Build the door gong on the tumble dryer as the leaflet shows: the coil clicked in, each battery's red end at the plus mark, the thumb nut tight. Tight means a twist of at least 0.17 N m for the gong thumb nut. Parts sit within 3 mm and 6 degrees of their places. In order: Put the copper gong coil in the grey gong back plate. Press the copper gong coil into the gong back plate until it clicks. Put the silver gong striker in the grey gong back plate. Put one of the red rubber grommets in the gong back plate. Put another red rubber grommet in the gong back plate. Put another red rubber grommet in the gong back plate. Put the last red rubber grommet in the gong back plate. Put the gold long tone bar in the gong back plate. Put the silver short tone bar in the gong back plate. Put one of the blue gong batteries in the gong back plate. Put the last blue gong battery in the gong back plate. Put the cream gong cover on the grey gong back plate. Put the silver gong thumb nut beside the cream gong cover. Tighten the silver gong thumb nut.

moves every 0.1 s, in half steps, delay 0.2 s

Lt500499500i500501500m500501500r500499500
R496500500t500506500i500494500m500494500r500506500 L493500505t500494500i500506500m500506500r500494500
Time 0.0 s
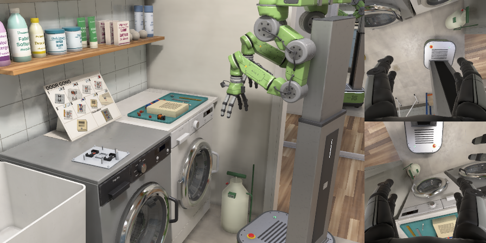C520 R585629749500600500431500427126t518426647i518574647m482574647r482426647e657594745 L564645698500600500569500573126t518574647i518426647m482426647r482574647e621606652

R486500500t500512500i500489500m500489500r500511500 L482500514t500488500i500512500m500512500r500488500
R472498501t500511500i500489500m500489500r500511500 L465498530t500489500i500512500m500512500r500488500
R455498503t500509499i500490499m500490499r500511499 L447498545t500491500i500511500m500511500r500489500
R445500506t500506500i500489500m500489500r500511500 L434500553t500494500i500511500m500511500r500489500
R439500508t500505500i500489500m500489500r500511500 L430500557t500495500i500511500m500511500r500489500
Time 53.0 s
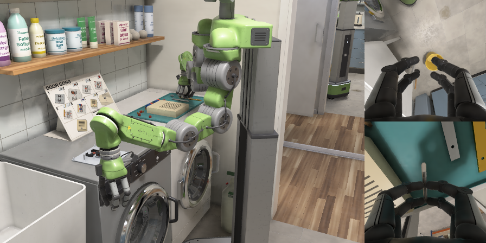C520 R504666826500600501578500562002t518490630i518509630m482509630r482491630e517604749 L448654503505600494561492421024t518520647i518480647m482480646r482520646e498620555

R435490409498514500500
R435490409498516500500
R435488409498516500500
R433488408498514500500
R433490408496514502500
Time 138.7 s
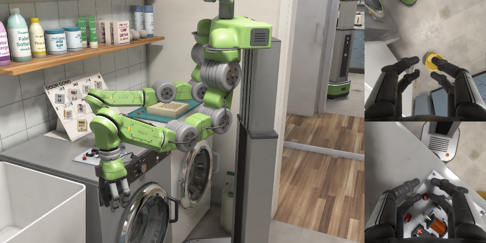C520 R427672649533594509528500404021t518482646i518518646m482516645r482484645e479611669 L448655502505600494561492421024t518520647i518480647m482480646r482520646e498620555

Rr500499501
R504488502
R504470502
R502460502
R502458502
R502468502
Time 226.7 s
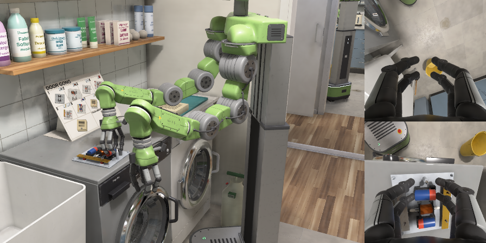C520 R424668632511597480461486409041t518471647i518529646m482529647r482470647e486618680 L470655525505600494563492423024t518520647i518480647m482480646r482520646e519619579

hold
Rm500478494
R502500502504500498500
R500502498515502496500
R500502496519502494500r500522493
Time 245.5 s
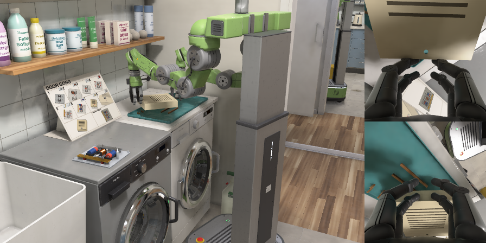C520 R490655792487599495536500407024t518480647i518520646m482520647r482480647e560619756 L433654769502600501536500407024t518520647i518480647m482480646r482520646e483601711

hold
B500501501
B500501502
B499503505
B499505508
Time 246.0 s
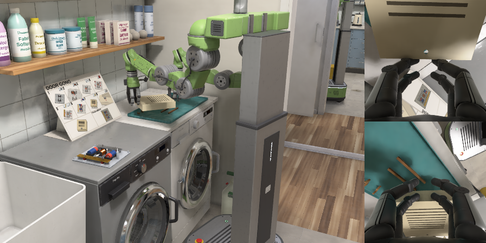C520 R487655789487599495537500407024t518480647i518520646m482520647r482480646e557619754 L430654766502600501538500407024t518520647i518480647m482480646r482520646e481601708

Rm500502500 B499507510
B500508512
Li500500499 B499509513
B499509514
Rr500497501 B499510515
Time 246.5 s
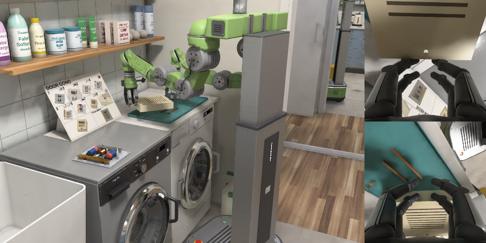C520 R483655784487599494540500408024t518480647i518520646m482520646r482480646e554619751 L427654759501600501541500409024t518520647i518480647m482480646r482520646e479601703

Li500501500 B499510515
B499510515
B499510515
B499509514
Lt501500501 B499508512
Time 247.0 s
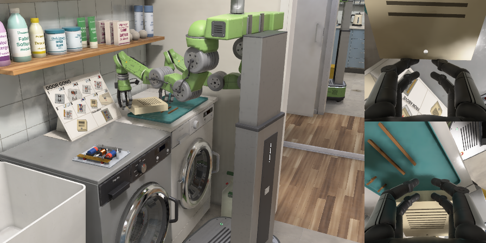C520 R474655775488599494545500411024t518480647i518520646m482520646r482480646e547619746 L420654747501600501546500411024t518520646i518480646m482480646r482520646e475601694

Li500501500 B499507510
Rm500502501 B499506508
B500504506
Lt501501500i500501500 B500502504
hold
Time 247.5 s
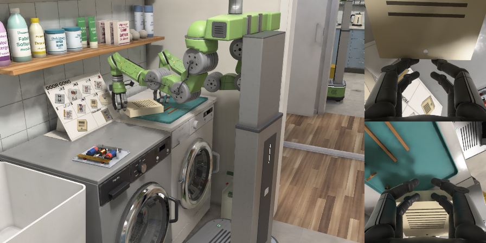C520 R468655767488599493549500413024t518480647i518520646m482520646r482480646e542619742 L415654737501600501549500413024t518520647i518480647m482480646r482520646e472601686

Rr500497502 B500501502
B500503504
B500505507
Lt501501500 B499506509
Rr500497500 B499507511
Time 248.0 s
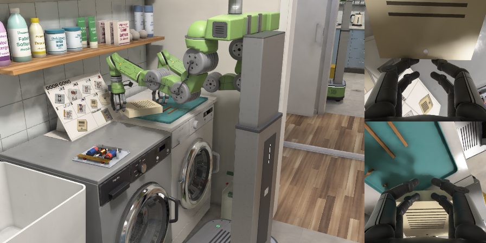C520 R467655766488599493550500413024t518480647i518520646m482520647r482480647e541619740 L414654735501600501550500414024t518520647i518480647m482480646r482520646e471601684

Rm500501500 Lt501501499 B499509512
B499510514
B499510515
B499510515
B499510515
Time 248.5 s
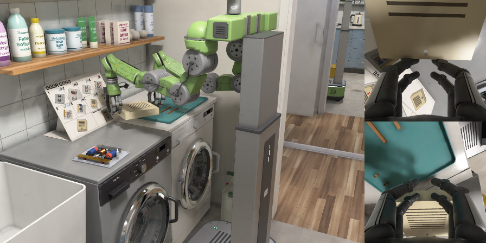C520 R461655759488599493553500415024t518480647i518520646m482520647r482480647e536619736 L410654726501600501553500415024t519520646i518480647m482480646r482520646e469601676

B499510515
Lt500500501 B499509514
B499508513
B499507511
B499506509
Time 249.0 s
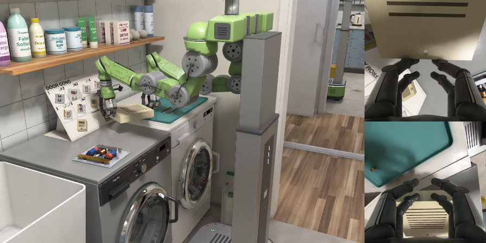C520 R454655748489599492558500418024t518480647i518520646m482520647r482480647e530619729 L404654712501600501558500419024t519520646i518480647m482480646r482520646e467601666

Rr500497500 B500505507
hold
Li500501499 B500501502
Lt501501500 B500501502
B500503503
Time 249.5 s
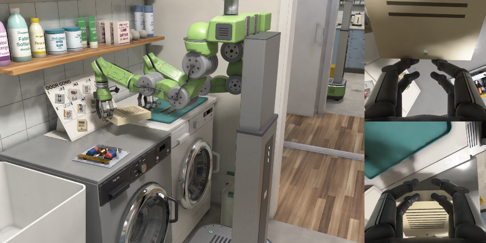C520 R450655741489599492560500420024t518480647i518520646m482520647r482480646e527619726 L402654703501600502561500421024t518520647i518480647m482480646r482520646e466601661

B499504505
Rr500497501 B499505508
Li500501500 B499507511
Rm500501501 B499509513
B499509514
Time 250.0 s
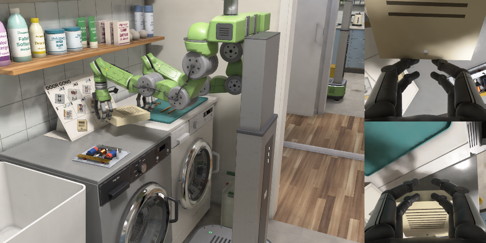C520 R448655738489599491562500421024t518480647i518520646m482520647r482480646e526619724 L401654700501600501562500422024t518520647i518480646m482480646r482520646e465601658

B499510514
B499510515
Lt501500500 B499510515
Rm500502500r500498501 Li500501500 B499510515
B499510514
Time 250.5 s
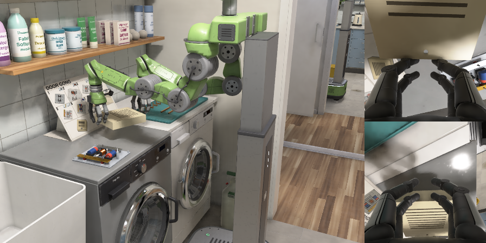C520 R443655727490599491566500425024t518480647i518520646m482520647r482480647e521619717 L397654687501600501566500425024t518520647i518480646m482480646r482520646e464601648

B499509513
B499507512
B500506510
B500505508
B500504505
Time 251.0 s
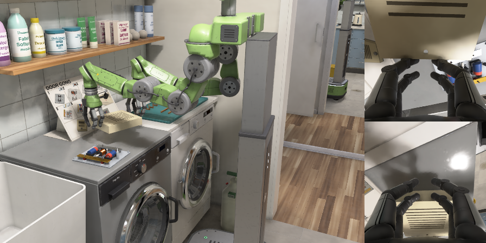C520 R438655716490599490570500428024t518480647i518520646m482520647r482480647e516619711 L394654673501600502570500429024t518520647i518480647m482480646r482520646e463601639

hold
B500501501
B500501503
B499503505
B499505508
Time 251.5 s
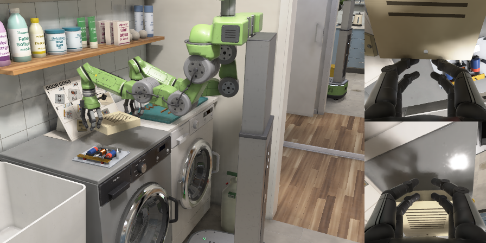C520 R436655713490599490571500429024t518480647i518520646m482520647r482480647e515619708 L393654669501600502571500430024t518520647i518480647m482480646r482520646e463601636

B499507510
B500508512
B499509513
Rr500497500 B499510514
B499510515
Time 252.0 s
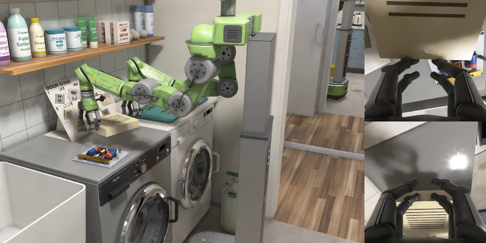C520 R434655707491599490573500432024t518480647i518520646m482520647r482480647e512619704 L393654662501600501573500432024t518520647i518480647m482480646r482520646e463601630

Lt501501500 B499510516
B499510515
B499510514
B499509513
B499508512
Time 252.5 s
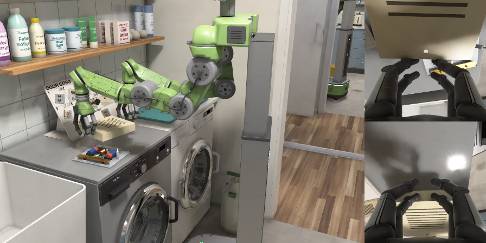C520 R430655695491599489577500436024t518480647i518520646m482520647r482480646e508619697 L391654647501600502577500436024t519520647i518480647m482480646r482520646e463601620

B499507511
B499505508
Lt501500500 B500503505
Rr500498501 B500502503
hold
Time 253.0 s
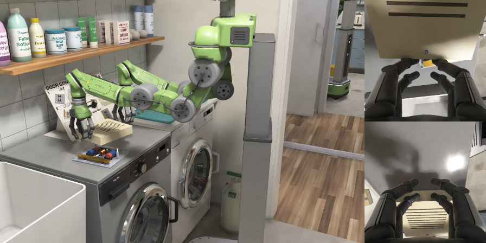C520 R427655686492599489579500439024t518480647i518520646m482520647r482480646e506619691 L390654637501600502579500439024t519520647i518480647m482480646r482520646e463601612

B500502502
B500503505
B500505507
B499506509
B499508511
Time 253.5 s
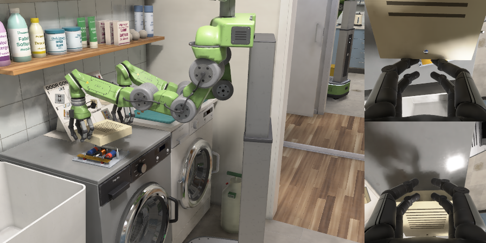C520 R427655683492599489580500440024t518480647i518520646m482520647r482480647e505619689 L390654634501600502580500440024t519520646i518480647m482480646r482520646e463601610

B499509513
B499509514
B499509515
B499510516
Lt500500501 B499511515
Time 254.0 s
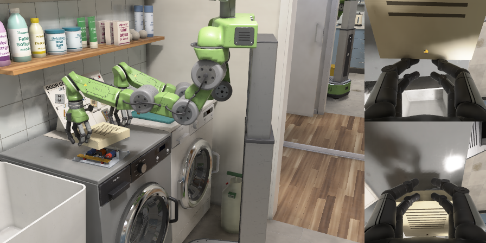C520 R425655674492599489582500443024t518480647i518520646m482520647r482480647e502619683 L390654624501600502582500443024t519520646i518480647m482480646r482520646e464601602

B499510515
B499509514
Rr500497501 Lt501500500 B499508513
B499508511
Li500501500 B500506509
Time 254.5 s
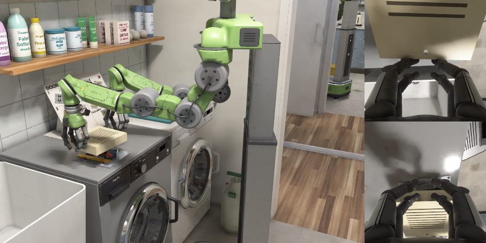C520 R422655661493599488586500448024t518480647i518520646m482520647r482480647e499619675 L391654608501600502586500449024t518520647i518480647m482480646r482520646e466601592

B500505507
B500503505
hold
Lt501500499 B500502503
Li500501499 B499504506
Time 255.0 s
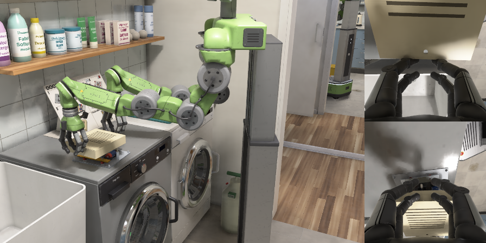C520 R421655654493599488587500451024t518480647i518520646m482520647r482480647e498619670 L391654600501600502587500451024t518520647i518480647m482480646r482520646e467601586

Lt501501499 B499505507
Rr500497500 Lt501501500
hold
Li500501500
hold
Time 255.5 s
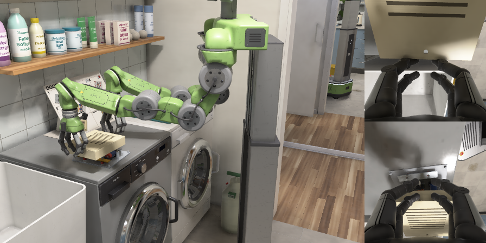C520 R421655650494599488588500452024t518480647i518520646m482520647r482480647e497619668 L392654595501600502588500453024t518520646i518480646m482480646r482520646e468601583

hold
hold
hold
R496494496500494500500r500497501 L512500505502496498500
R490494501502488500500 L517500506504490498500t501500501
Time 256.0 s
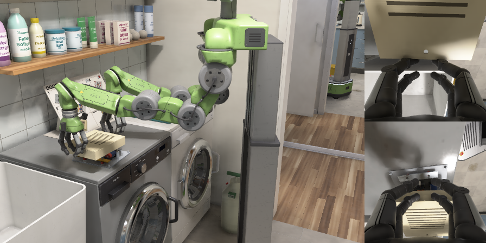C520 R421655650494599488588500452024t518480647i518520646m482520647r482480646e497619668 L392654596501600502588500453024t519520646i518480646m482480646r482520646e468601583

R481494508502482500500 L524500505504482498500
R477496512502474500500 L532500505504474498500
R473496511502470500500 L536500506506470499500
R471494511502468500500 L539500508506468499500i500501500
R469494509502466500500 L539500510506468497500
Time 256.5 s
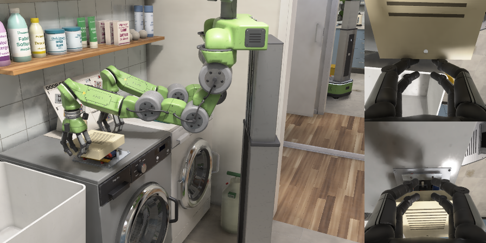C520 R417655653496599489594500465024t518480647i518520646m482520647r482480647e493616668 L396654595501600504594500465024t519520647i518480647m482480646r482520646e472602582

R469494507502466500500 L541500512506468497500
R469494505504466500500r500498501 L541500514506466499500
R470496503504466500500 L538498516506466501500t500500499e534512500
R470496499502466500500 L538498518506466501500e534520500
R470496497502466502500 L540498520506468499500
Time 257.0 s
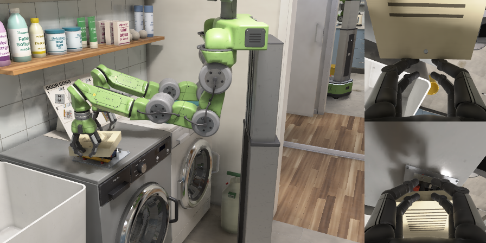C520 R409654657499600492600500491024t518480647i518520646m482520647r482480647e484609668 L405654596500600508600500491024t519520647i518480647m482480646r482520646e482604581

R470496495502466502500 L540498522506468499500
R473496493502466502500 L538498524506466501500
R473496491504466502500 L537498526506466501500
R475496489504466502500 L537498528506468501500
R475496487502466502500m500501500 L535498530506468501500
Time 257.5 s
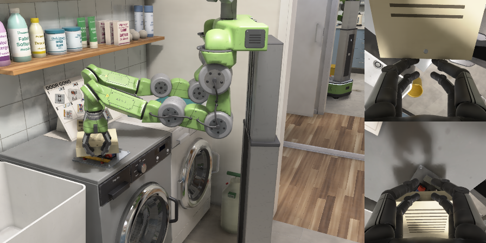C520 R400654659502600496597500525024t518480647i518520646m482520647r482480647e475604668 L415655599496599511597501526024t518520646i518480647m482480646r482520646e493607580

R475498485502466502500r500498500 L535498532506466501500
R476498483502466502500 L533498534506466503500
R478498482502466502500e477494487 L532498536506468503500t501500501
R482498480502466504500 L530498537506468503500
R484498478502466504500 L528498539504466502500
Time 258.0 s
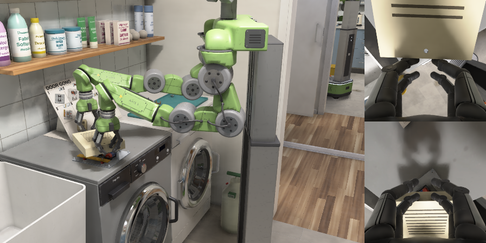C520 R391654658501600500585499553024t518480647i518520646m482520647r482480647e468598666 L424655606491599512584501554024t518520646i518480647m482480646r482520646e503613580

R484498476502466502500 L528496541504466502500
R484500476502464502500 L526496543506466505500
R489500475500466502500 L522496543506466505500
R491500473500466504500 L520496542506466505500
R493500473502468504500 L518496542506470505500
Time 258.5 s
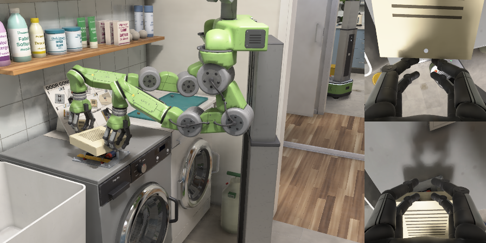C520 R385653654498600502564499577024t518480647i518520646m482520646r482480647e463595663 L432655615485598511564501577024t518520647i518480647m482480646r482520646e510617581

R497500474502470502500 L516496540504472504500i500500499
R502500480500478502500m500501501r500499500 L509494531504478504500t502500499
R506500485500486502500 L504494523503486506500
R507502489500492502500
R509502491 L497494506
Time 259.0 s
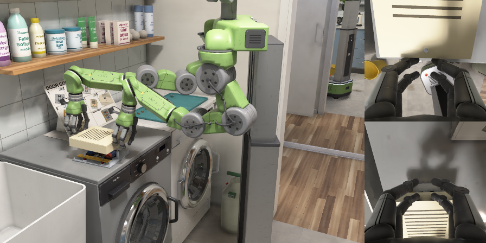C520 R381653649494600503542500591024t518480647i518520646m482520647r482480647e461593660 L437655623480598509541501591024t518520647i518480646m482480646r482520646e514618583

Rm500501500 L498494504502498502500
Li500500501
hold
hold
L496494504
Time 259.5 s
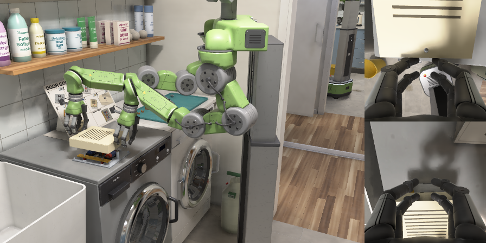C520 R381653648492600503539500592024t518480647i518520646m482520647r482479647e462594660 L437655625478597508539501592024t519520646i518480646m482480646r482520646e514619583

Rm500502500r500500501 Lt501499500
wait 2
R512514497e500500498 L497506506e494512503
R514526501498502498500e502498500 L497516508502500502500e491522505
R514534503m500501500r500500499 L497522508
R512534501 L495522508502502502500i500499500
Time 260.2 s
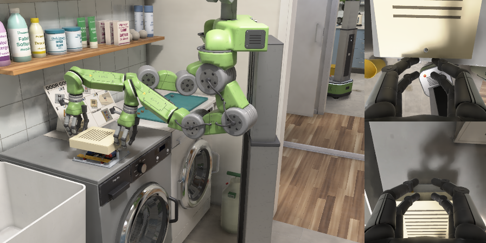C520 R381654649492600503539500592024t518480647i518520646m482520647r482480647e462594660 L437657625479597508539501592024t519520646i518480647m482480646r482520646e514620583

R512532499 L497520506
R511524495 L496516504
R511520495 L496514504t501499500
R511520495 L496510504
L496504504
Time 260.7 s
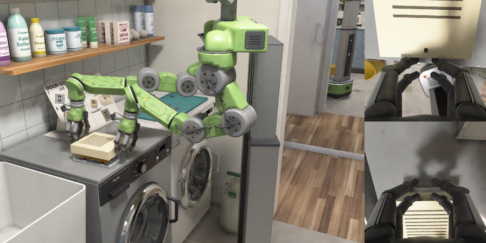C520 R381661650493600503540501592024t518480647i518520646m482520647r482480646e462596661 L437664625479597508540501592024t519520646i518480646m482480646r482520646e515624583

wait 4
Lt501500501i500500501
hold
hold
Rm500501500 Lt501500500
Rm500501500
R511504493m500501500 Lt501500499
R509508493500500496500m500500501r500499501 L496494504502498500500
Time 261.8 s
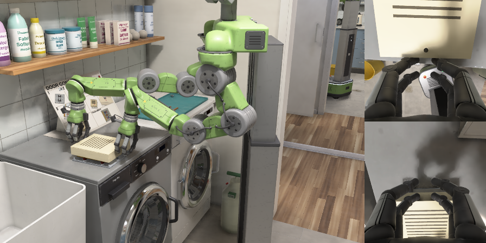C520 R381663650493600503540501592024t518480647i518520646m482520647r482480646e462598661 L437666625479597508540501592024t518520647i518480647m482480646r482520646e515625582

R509510493501498494500m500500501e492502495 L496496504502498498500i500499499
R509510493m500499500 L496498504
R511512493m500500499 L496502504
R511510493 L496502504
R511512495 L498502504
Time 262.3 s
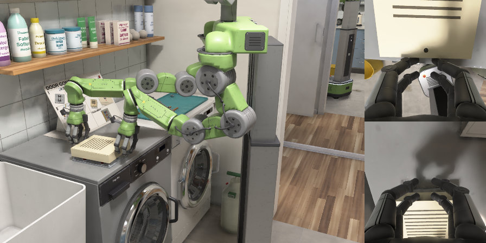C520 R381665650495600503539499592024t518480647i518520646m482520647r482479647e461598660 L437666626481598508539500592024t518520646i518480646m482480646r482520646e514625583

R511508495r500500499
L496496504
Rm500501500
hold
Li500500501
Rm500501501 Lt501501500
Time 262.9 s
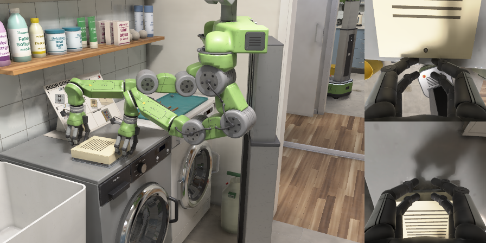C520 R381666650495600503539499592024t518480647i518520646m482520646r482480646e461599660 L437668626481598509539500592024t518520646i518480646m482480646r482520646e515626583

Li500501501
hold
hold
R511506495r500500501 L496498504
R511510495 L496504504i500499500
R511514495 L496506504
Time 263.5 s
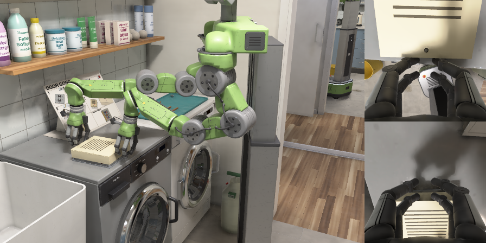C520 R381666650495600503539499592024t518480647i518520646m482520647r482480646e461599660 L437668626480598508539500592024t519521646i518481647m482480646r482520646e515626583

R509512493498500500500 L496506504t501499500
R511512495m500500499 L496504504
R511512495 L496504504i500499500
Li500499500
R511506495
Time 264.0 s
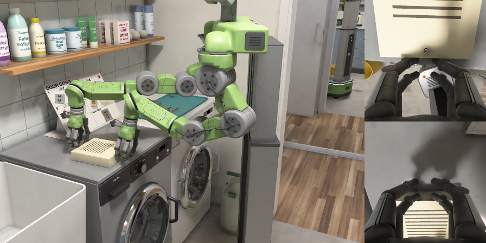C520 R381669650494600503539500592024t518480647i518520646m482520647r482480647e461600661 L437671626481598508539500592024t519520646i518480647m482480646r482520646e515627582

Rm500499500r500499499
hold
Rm500499501
Rr500499500
Rm500500501
R504504496 L502496502
R500504500r500499501e490502499 L506496499t501499500e500498500
R494502501 L510496497t500499501
R492496503 L513492495t500500501
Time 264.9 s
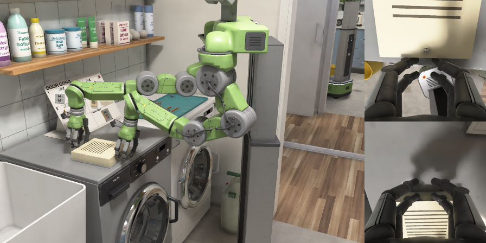C520 R381669650494600503539500592024t518480647i518520646m482520647r482480646e460600660 L437671626480598509539500592024t519520646i518480646m482480646r482520646e515627582

R496480504m500500499r500501500 L511482495500500502500
R502470502 L506470499t499501499
R504460502 L504462500
R502456500 L502458500
R502462500 L502464500
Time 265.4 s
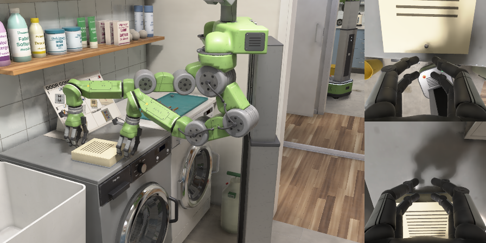C520 R379667650495600502539500592024t518480647i518520646m482520647r482479647e459598661 L439667625479597509539500592024t519520647i518480647m482480646r482520646e517626581

R504474500 L502474500
R504488500 L502486500
hold
Re496526500 Le483536510
R504498500
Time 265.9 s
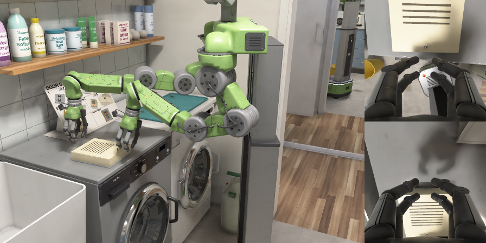C520 R379659650495600502539500592024t518480647i518520646m482520646r482480647e459595661 L440660625479597509539500592025t518520646i518480647m482480646r482520646e516622582

hold
hold
hold
Rt500495500i500505500m500505500r500496500e498496500 L496496485500508498500e492512499
R502498500 L490494467500518498500
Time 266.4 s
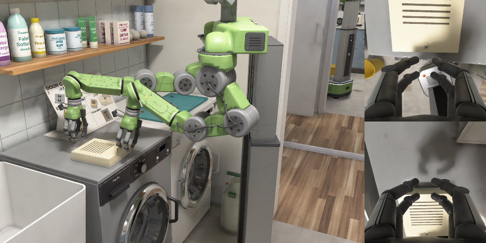C520 R379659650495600502539500592024t518480647i518520646m482520646r482480647e459598661 L440660625479597509539500592025t518520646i518480647m482480646r482520646e516622582

Ri500504500m500504500 L480492444500532498500
L474492425498544496500
L469490412498552496500
L468488408498554496500
L470490408496554496500
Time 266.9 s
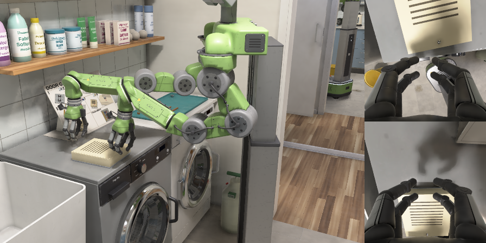C520 R379659650495600502539500592033t518475647i518524646m482525646r482476647e459598661 L435658612485598514563499578025t518520646i518480647m482480646r482520646e514623580

L474490409494554495500
L478490409494554497500
L482490410496554498500
L486492408496556498500
L490492408494556497500
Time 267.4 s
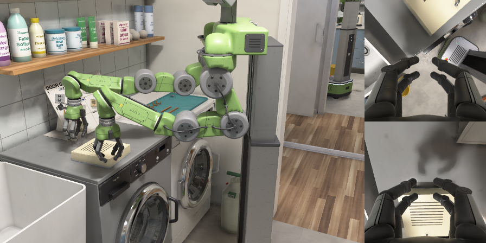C520 R379659650495600502539500592033t518475647i518525646m482525646r482476647e459598661 L427656587496599516593497538025t518520646i518480647m482480646r482520646e504619575

L492494411494554499500
L496496409494554499500
L498494409492554499500
L500494409492554499500
L501496412494554499500
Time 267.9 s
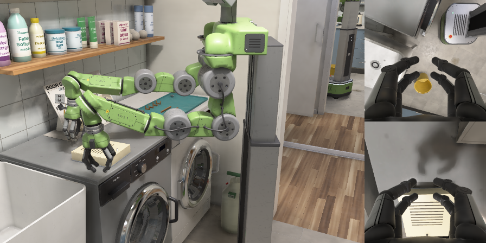C520 R379659650495600502539500592033t518475647i518525646m482525646r482476647e459598661 L425654564505599513600496492025t518520646i518480647m482480646r482520646e495615568

L503496412494554501500
L508496410494556503500
L512498411492556503500
L516498411492554503500
L520498412494554503500
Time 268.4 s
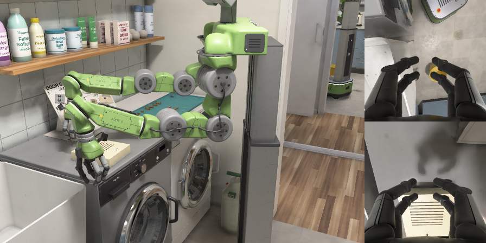C520 R379659650495600502539500592033t518475647i518525646m482525646r482476647e459598661 L425654539509599505583495445025t518520646i518480647m482480646r482520646e490612561

L524500410494554503500
L528502412494554503500e505512470
L527502420496550504500e509508475
L524500428496544504500
L520500442496536504500e506510479
